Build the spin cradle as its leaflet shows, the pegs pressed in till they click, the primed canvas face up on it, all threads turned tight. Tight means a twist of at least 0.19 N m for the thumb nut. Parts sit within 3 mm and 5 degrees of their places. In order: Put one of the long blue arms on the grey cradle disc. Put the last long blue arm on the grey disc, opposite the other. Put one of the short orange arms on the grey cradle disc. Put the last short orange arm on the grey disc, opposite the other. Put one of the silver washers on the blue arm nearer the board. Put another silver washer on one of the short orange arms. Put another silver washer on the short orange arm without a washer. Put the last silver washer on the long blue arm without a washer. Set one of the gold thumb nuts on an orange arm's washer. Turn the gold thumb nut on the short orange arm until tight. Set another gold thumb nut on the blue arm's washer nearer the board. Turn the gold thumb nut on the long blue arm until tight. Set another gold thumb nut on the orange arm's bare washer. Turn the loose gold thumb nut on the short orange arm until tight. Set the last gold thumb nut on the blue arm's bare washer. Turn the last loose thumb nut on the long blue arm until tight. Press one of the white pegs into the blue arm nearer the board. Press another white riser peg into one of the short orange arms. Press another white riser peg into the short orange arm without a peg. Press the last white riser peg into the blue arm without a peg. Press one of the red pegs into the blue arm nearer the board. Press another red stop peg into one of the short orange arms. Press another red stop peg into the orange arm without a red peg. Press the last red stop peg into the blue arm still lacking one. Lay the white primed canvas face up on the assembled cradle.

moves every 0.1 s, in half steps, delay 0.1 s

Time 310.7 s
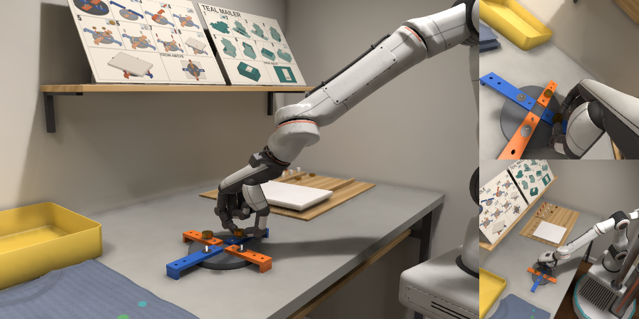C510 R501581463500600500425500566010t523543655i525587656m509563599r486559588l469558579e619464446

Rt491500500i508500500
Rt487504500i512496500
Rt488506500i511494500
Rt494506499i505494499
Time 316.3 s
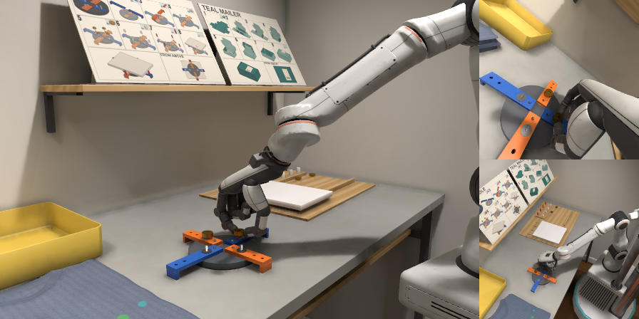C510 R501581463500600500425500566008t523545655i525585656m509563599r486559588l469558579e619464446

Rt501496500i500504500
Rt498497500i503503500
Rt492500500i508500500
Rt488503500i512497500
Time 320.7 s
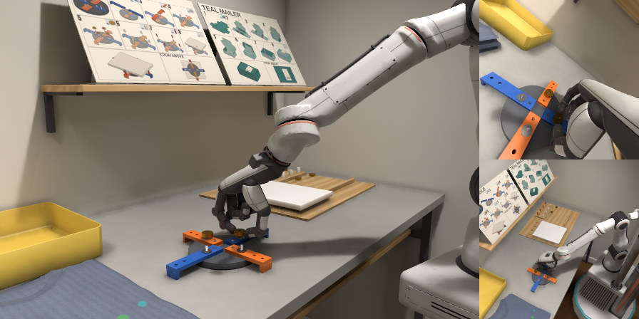C510 R501581463500600500425500566013t517541655i532588656m509563599r486559588l469558579e619464446

Rt494507500i505494500
Rt501507499i500494499
Rt505508499i496493498
Rt506506499i495493498
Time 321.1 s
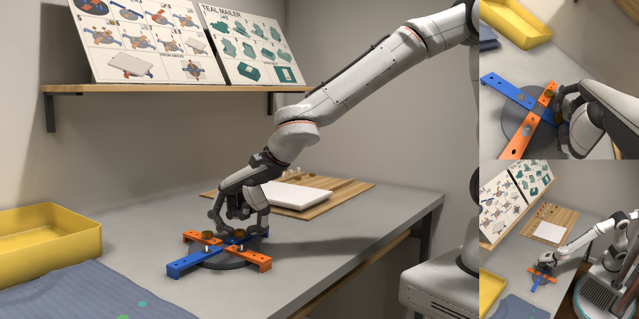C510 R501581463500600500425500566001t510550654i540582656m509563599r486559588l469558579e618464446

Rt505504499
Rt506503499i496495498
Rt507502499i495496497
Rt508502498i494496497
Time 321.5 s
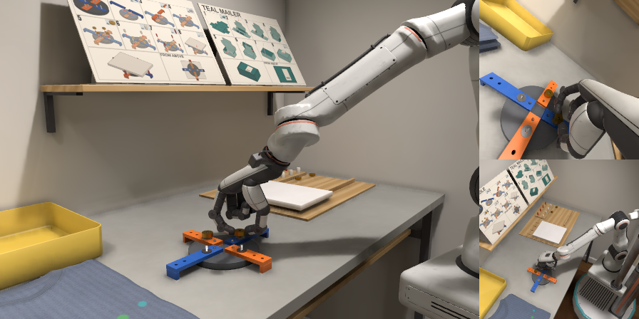C510 R501581463500600500425500566001t512550655i538582657m509563599r486559588l469558579e618464446

Rt509502498i494496497
Rt509503498i494496497
Rt508504498i495495497
Rt507505498i496495497
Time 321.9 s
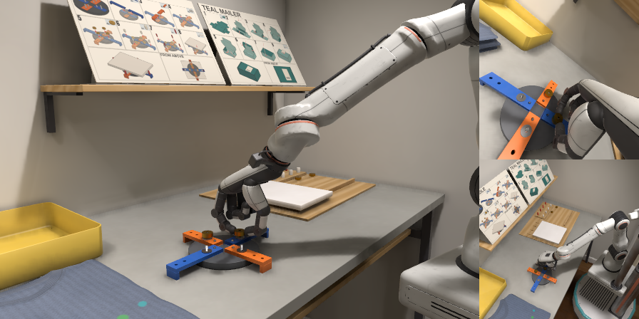C510 R501581463500600500425500567006t518546655i530584656m509563599r486559588l469558579e618464446

Rt504499500i497500500
Rt503497500i499502500
Rt501495500i500505500
Rt499497499i502504499
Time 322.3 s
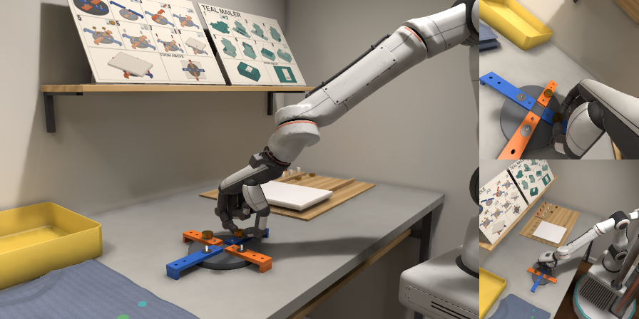C510 R501581463500600500425500566011t524543655i525587656m509563599r486559588l469558579e619464446

Rt493499500i506501500
Rt488503500i511497500
Rt487505500i512494500
Rt492506500i508494500
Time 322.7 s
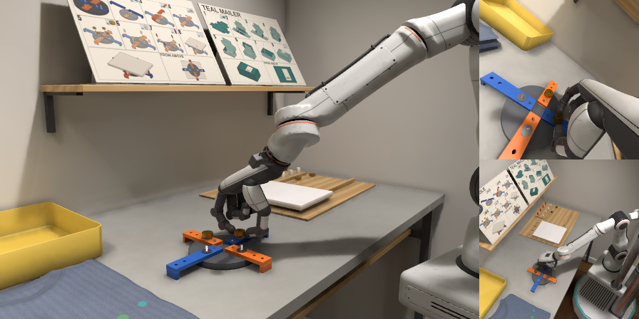C510 R501581463500600500425500566011t514543655i535587656m509563599r486559588l469558579e619464446

Rt499506499i502494499
Rt504508499i497493498
Rt505508499i495492498
Rt505505500i496494498
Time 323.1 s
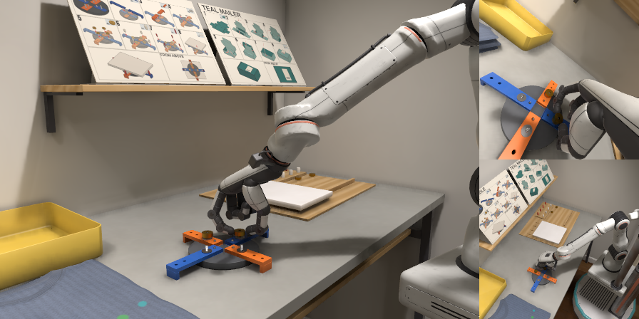C510 R501581463500600500425500566002t510550654i540582656m509563599r486559588l469558579e618464446

Rt505503499i496495498
Rt506503498i495496497
Rt507502498i494496497
Rt509502498i494496497
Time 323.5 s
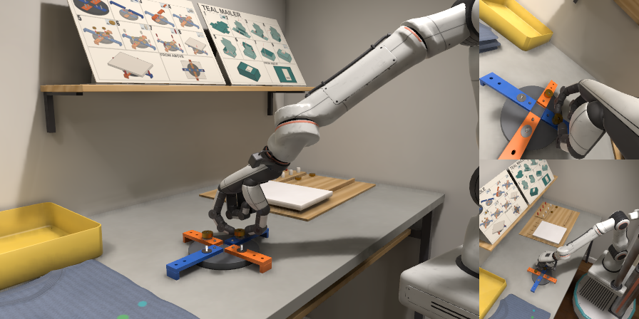C510 R501581463500600500425500566002t512550655i537582657m509563599r486559588l469558579e618464446

Rt509503498i494496497
Rt509504498i495495497
Rt508504498i496495497
Ri497495498
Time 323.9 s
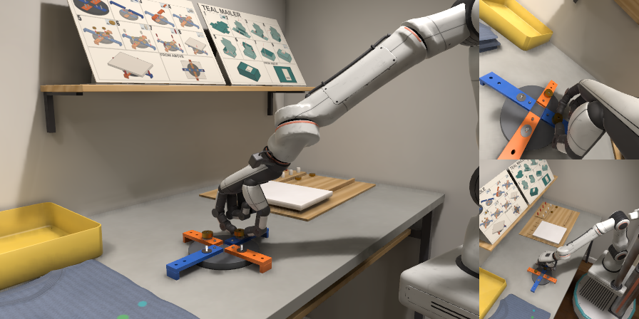C510 R501581463500600500425500567007t520546655i528585656m509563599r486559588l469558579e619464446

Rt503498500i498501500
Rt501496500i499504500
Rt501495500i501504500
Rt496498500i505502500
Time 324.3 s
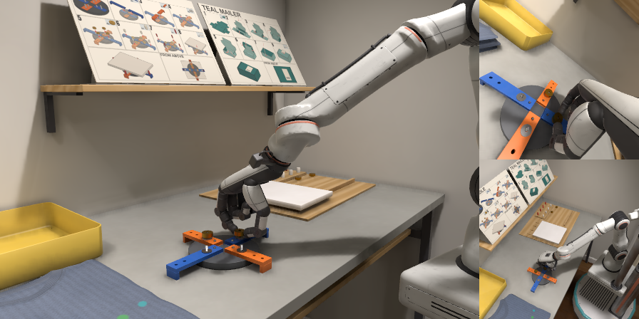C510 R501581463500600500425500566011t523543655i525587656m509563599r486559588l469558579e619464446

Rt490501500i510499500
Rt486505500i512496500
Rt489506499i510494499
Rt496506499i504494499
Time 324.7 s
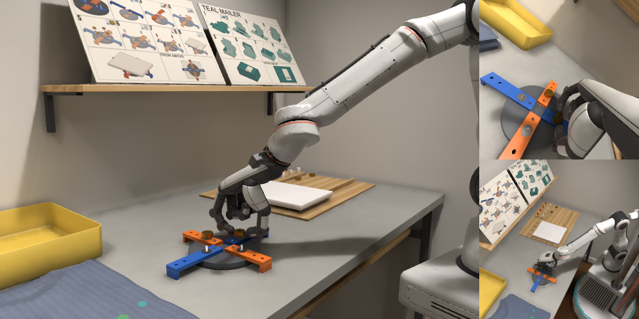C510 R501581463500600500425500566011t513543655i536587656m509563599r486559588l469558579e619464446

Rt502507499i498493498
Rt505508499i495492498
Rt505505500
Rt505503500i496495498
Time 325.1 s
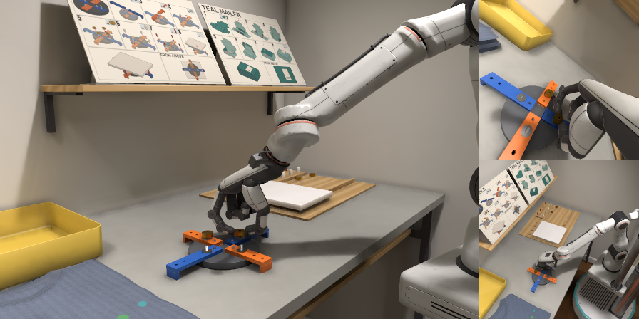C510 R501581463500600500425500566000t510551654i539581656m509563599r486559588l469558579e618464446

Rt506503499i495495497
Rt507502498i494496497
Rt508502498i494496497
Rt508502498i494496497
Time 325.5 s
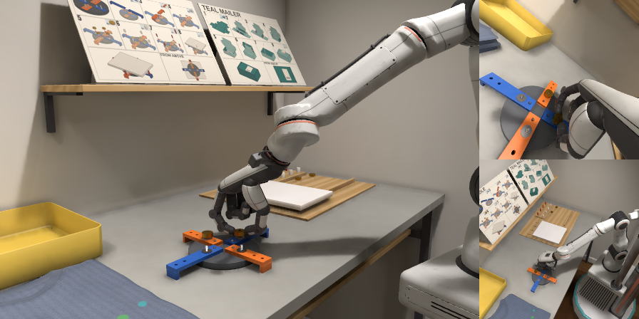C510 R501581463500600500425500566003t514549655i534583657m509563599r486559588l469558579e618464446

Rt509503498i495496497
R502500499t508504498i495495497
Rt508505498
Rt504499500i498500500
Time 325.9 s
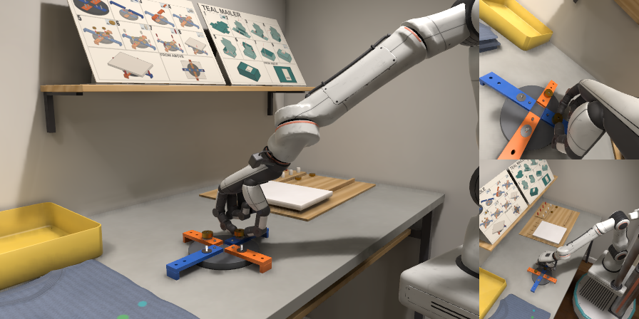C510 R501581463500600500425500567007t521546655i527585656m509563599r486559588l469558579e618464446

Rt502497500i499503500
Rt501496500i500504500
Rt499497500i503503500
Rt493499500i508500500
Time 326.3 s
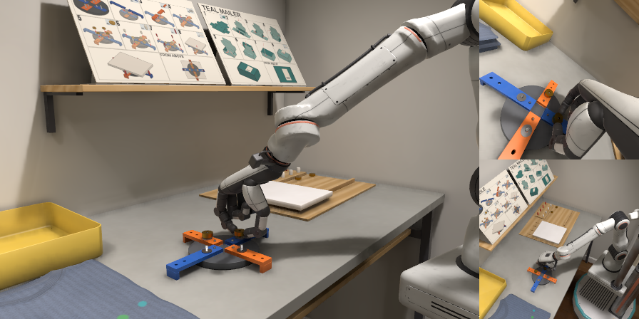C510 R501581463500600500425500566013t523542655i526588656m509563599r486559588l469558579e618464446

Rt488503500i512497500
Rt487506500i511495500
Rt492506499i506494499
Rt499507499i500494499
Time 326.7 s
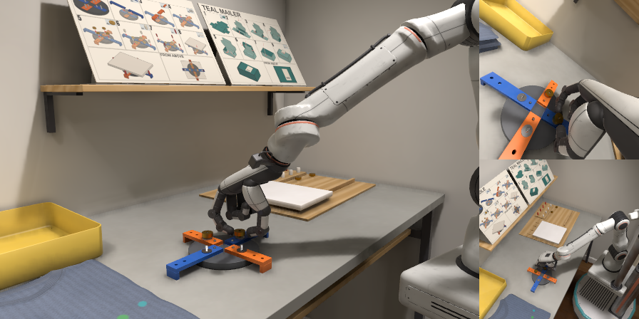C510 R501581463500600500425500566009t511544655i538586656m509563599r486559588l469558579e618464446

Rt504508499i496493498
Rt505507499i495493498
Rt505504499
Rt506503499i496495498
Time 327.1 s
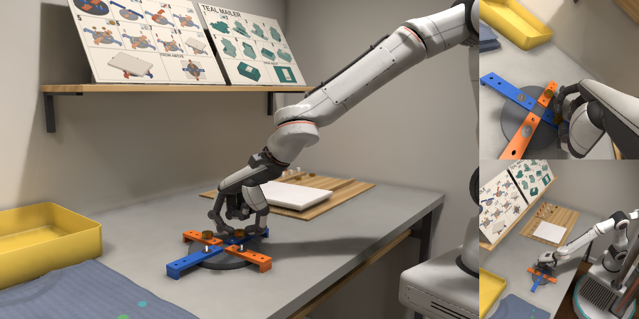C510 R501581463500600500425500566000t510551654i538582656m509563599r486559588l469558579e618464446

Rt507502499i496496497
Rt508502499i495496497
Rt508502498i494496497
Rt509503498i494496497
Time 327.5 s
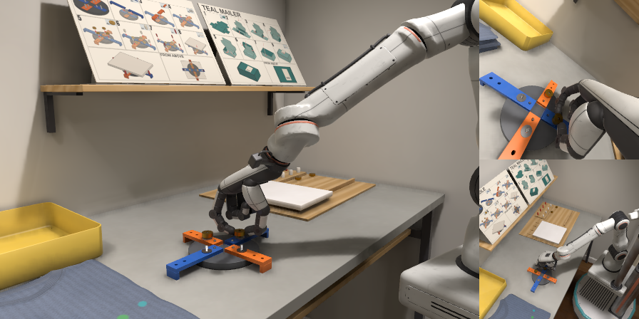C510 R501581463500600500425500566004t515548655i534583656m509563599r486559588l469558579e618464446

Rt509503498i495495497
Rt508504498i496495498
Rt507505498
Rt503498500i498502500
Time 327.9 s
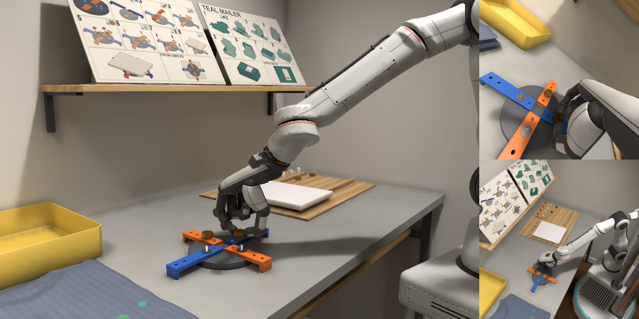C510 R501581463500600500425500567008t521545655i527585656m509563599r486559588l469558579e618464446

Rt501496499i499504499
Rt500496499i501504499
Rt495498500i506502500
Rt489502500i510498500
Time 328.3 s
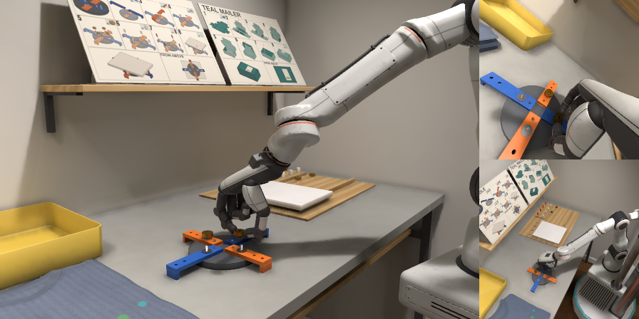C510 R501581463500600500425500566013t523542654i526589655m509563599r486559588l469558579e618464446

Rt486505500i512495500
Rt490506500i509494500
Rt497506500i503494500
Rt503507499i498493498
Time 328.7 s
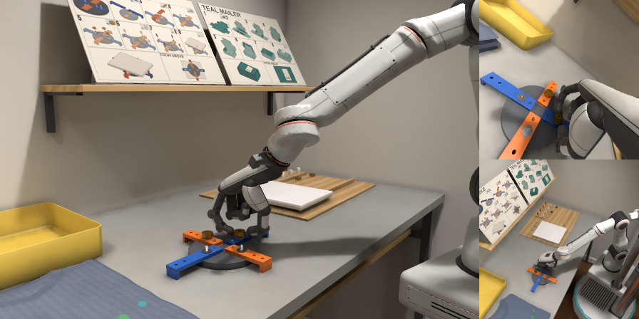C510 R501581463500600500425500566007t509545654i539585656m509563599r486559588l469558579e618464446

Rt505508499i495492498
Rt505505499i495494498
Rt505503499
R504500500t506503499i495495497
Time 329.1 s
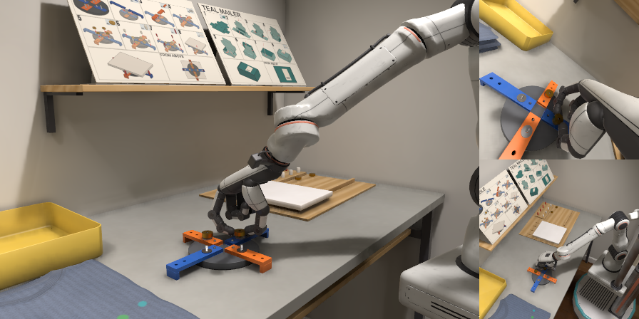C510 R501581463500600500425500566000t511551655i538582657m509563599r486559588l469558579e618464446

Rt507502499i495496497
Rt508502498i494496497
Rt509503498i494496497
Rt509503498i495495497
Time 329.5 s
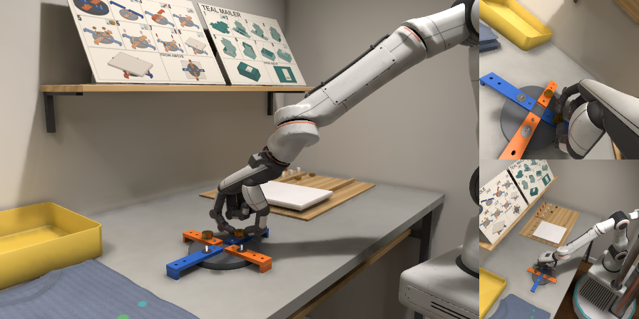C510 R501581463500600500425500566005t516547655i532584657m509563599r486559588l469558579e618464446

Rt508504498i496495497
Rt507505498i497495497
Rt503499499i498500499
Rt501497500i499503500
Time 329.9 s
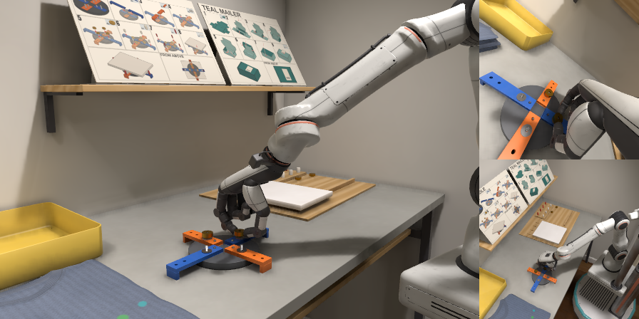C510 R501581463500600500425500566008t523545655i526585656m509563599r486559588l469558579e618464446

Rt500496500i500504500
Rt497497500i504503500
Rt491500500i509500500
Rt487504500i512496500
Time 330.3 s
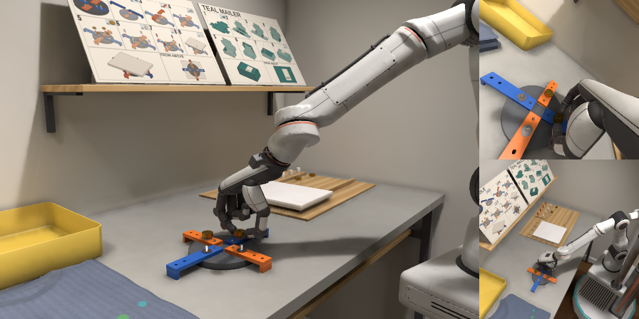C510 R501581463500600500425500566014t522541655i528589656m509563599r486559588l469558579e618464446

Rt488506500i511494500
Rt494506499i505494499
Rt501507499i499494498
Rt505508499i495493498
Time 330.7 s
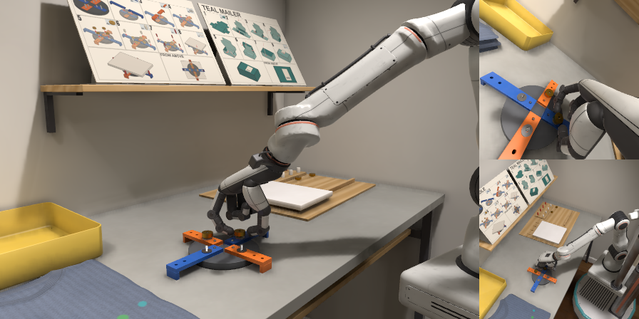C510 R501581463500600500425500566004t508547654i540583656m509563599r486559588l469558579e618464446

Rt506506499i495493498
Ri496494498
Rt505503499i496495497
Rt506502499i495495497
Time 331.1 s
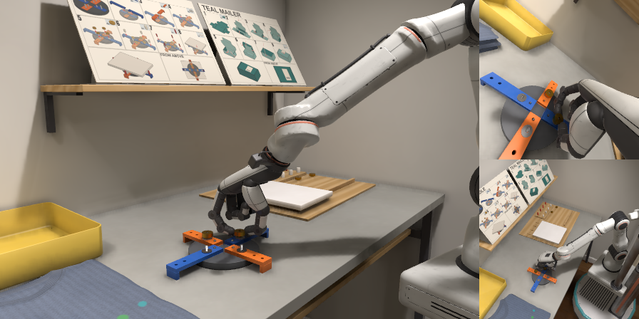C510 R501581463500600500425500566000t512551654i538582656m509563599r486559588l469558579e618464446

Rt507502498i494496497
Rt508502498i494496497
Rt508503498i495496497
Rt508504498i496495497
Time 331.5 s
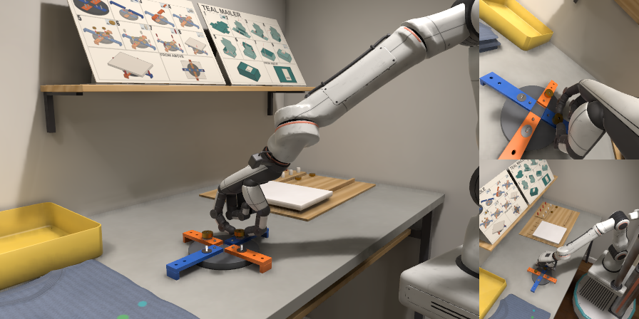C510 R501581463500600500425500566006t517547655i531584656m509563599r486559588l469558579e618464446

Rt507505498i497495497
Rt503500500i497500499
Rt502498500i499502500
Rt501496500i500504500
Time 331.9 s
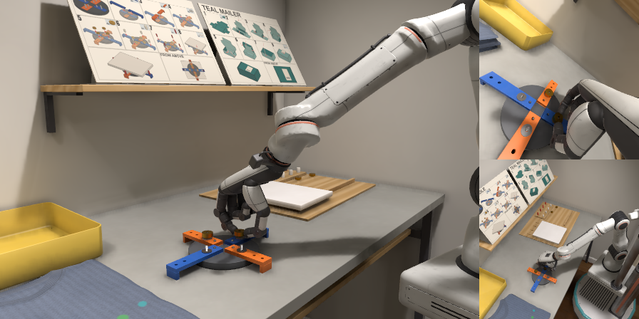C510 R501581463500600500425500566009t522544655i526586656m509563599r486559588l469558579e618464446

Rt499497500i502503500
Rt494499500i506501500
Rt489502500i511497500
Rt488505500i512495500
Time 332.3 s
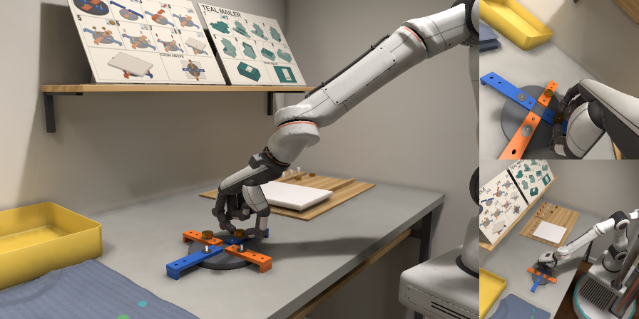C510 R501581463500600500425500566013t518541655i531589656m509563599r486559588l469558579e618464446

Rt492506499i507494499
Rt498507499i501494499
Rt503508499i496493498
Rt505508499i495493498
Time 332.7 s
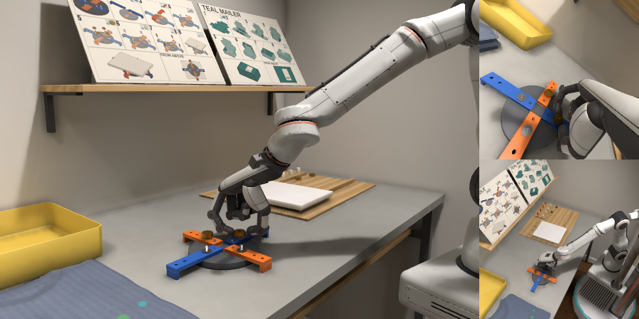C510 R501581463500600500425500566002t509549654i540582656m509563599r486559588l469558579e618464446

Rt505504500
Rt505503499
hold
hold
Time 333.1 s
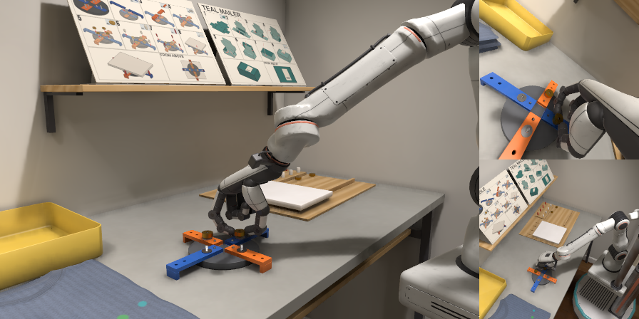C510 R501581463500600500425500566000t512551655i538582656m509563599r486559588l469558579e618464446

Rt504503499i496495497
hold
Rt505503499
Ri497495497
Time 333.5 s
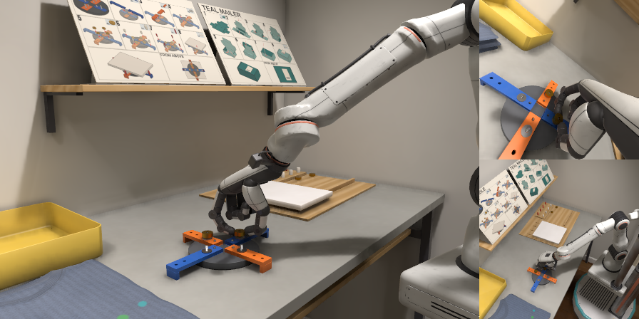C510 R501581463500600500425500566002t513550655i536582657m509563599r486559588l469558579e618464446

hold
Rt502503498i498495497
Rt499499499i500499498
Rt497496500i502502499
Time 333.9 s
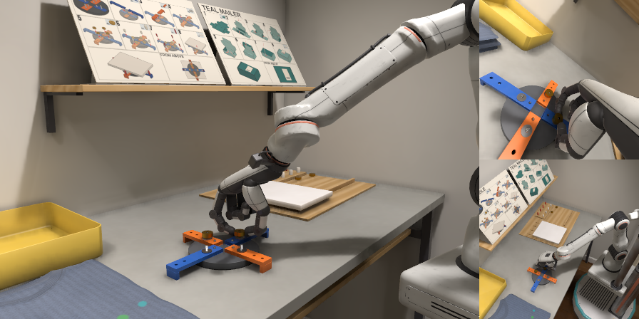C510 R501581463500600500425500566003t514549655i535583657m509563599r486559588l469558579e618464446

Rt498495500i501503499
Rt502495500i498504500
Rt507495500i493504500
Rt511496500i491503500
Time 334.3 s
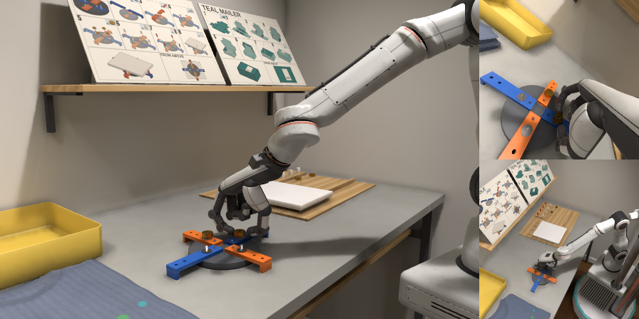C510 R501582463500600500425500566011t513543654i535587656m509563599r486559588l469558579e618464446

Rt499500500i501500500
Rt500501500i499501501m500500502r500500501
Rt505501500i495502501m500499506r500500503l500500502
hold
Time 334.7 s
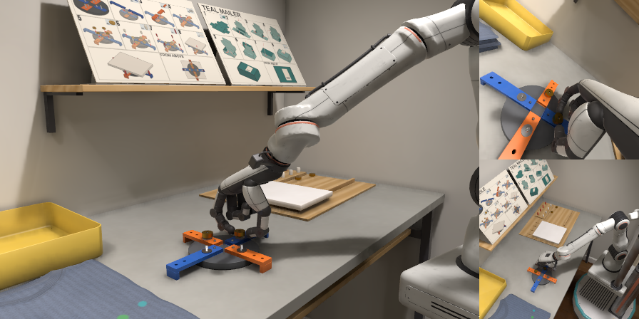C510 R501581463500600500425500566013t518542655i530590656m509563601r486559589l469558579e618464446

R503494501t504497500i496504500r500500503l500500502
R503482501r500499502l500500502
R509468509t500497500i499503500
R525464528t500497500i499503500r500499501l501499501
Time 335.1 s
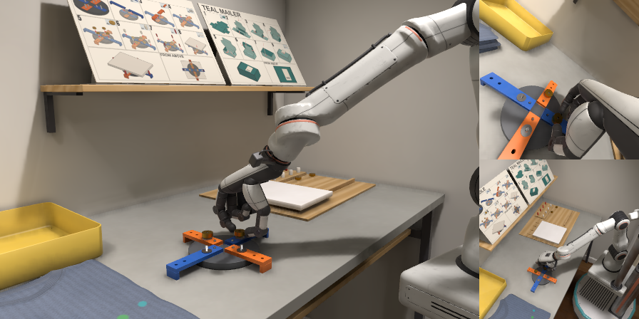C510 R501579463500600500425500566017t524539654i525594657m509562605r486558593l469558582e621464447

R543474548r500499501l501499501
R553496559
R552516557l501499501
R538528542502500499500
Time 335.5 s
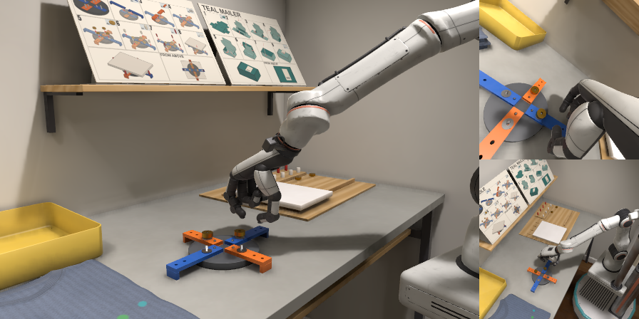C510 R511576474500600500425500566021t524537654i524596657m509562605r486557594l469556583e630462448

R523530525l501499501
R512530512
R507524505
R503512501500500500500
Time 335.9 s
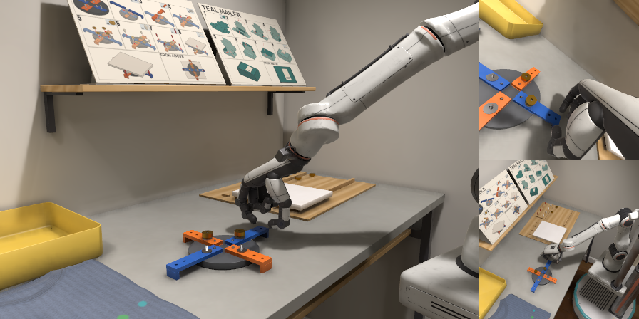C510 R515583479500600500425500566021t524537654i524596657m509562605r486557594l470555584e629462449

hold
hold
Rt501504500i501496500
R503498501t501505500i501495500
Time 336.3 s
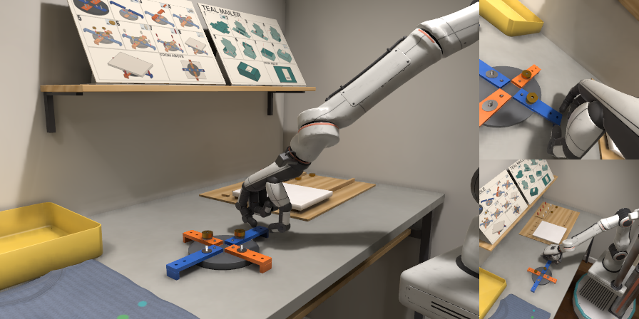C510 R515584479500600500425500566020t524538654i524596657m509562605r486557594l470555584e628462449

Ri500495500
Rt500502500i500495500
Rt500501500i501495500
Rt500502500i501495500
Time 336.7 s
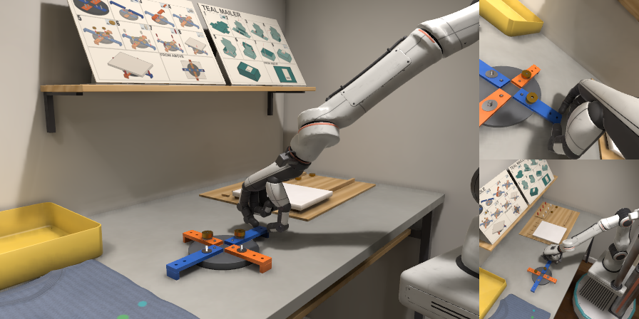C510 R515584479500600500425500566013t525542655i525590657m509562605r486557594l470555584e629462449

Rt500503500i500500499
Rt500499500i500499499
Rt500502499i500496499m500500499r500500498l500500499
Ri501495499m500499495r500500496l500500496
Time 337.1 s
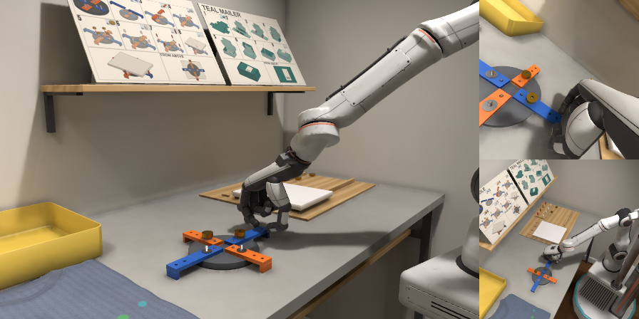C510 R515583479500600500425500566012t525542655i525588656m509562605r486557594l470555584e629462449

Rt500503499r500500496
Rt500505498i501495498m500500495r500500496l501501496
Rt500506498i500494498m500500495r500500496l501501496
Rr500501496
